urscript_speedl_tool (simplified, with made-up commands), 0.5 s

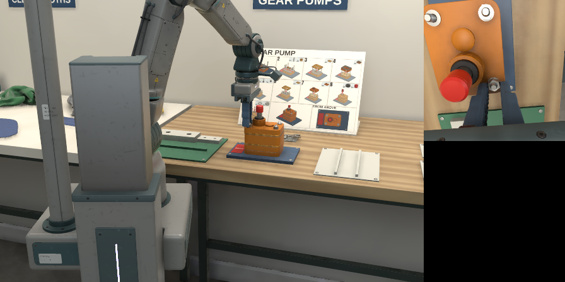R 101 391 1388, 1 100 0, -32 0 -95, 14. Camera 492, 0 31 95, 100 1 0

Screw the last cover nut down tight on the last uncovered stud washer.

speedl(in_tool([0.002, -0.001, -0.024, 0.00, 0.00, 0.01]), a=5)
rq_move(208)
